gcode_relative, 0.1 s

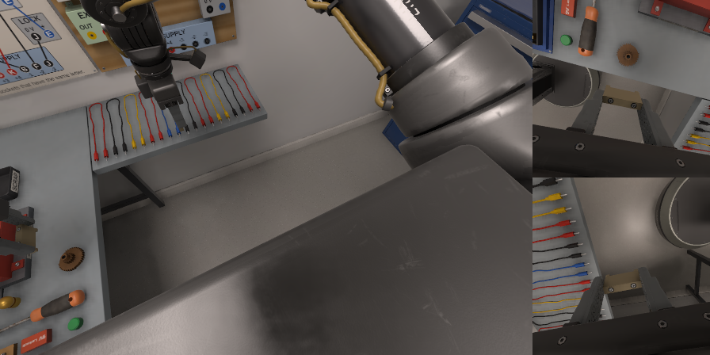R 561 -13 977, 1 0 -100, -100 0 -1, 47. L 401 318 972, 0 0 -100, 100 0 0, 47. Base. Camera 109 -30 1388, 43 -21 -88, -44 -90 0

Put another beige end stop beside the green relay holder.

T1 G91 G1 X0.0 Y0.4 Z-0.2 A0.0 B0.0 C0.0 S33.9
T2 G91 G1 X0.0 Y0.0 Z0.0 A0.0 B0.0 C0.0 S34.4
M100 (base) -4.4 0.0 0.0
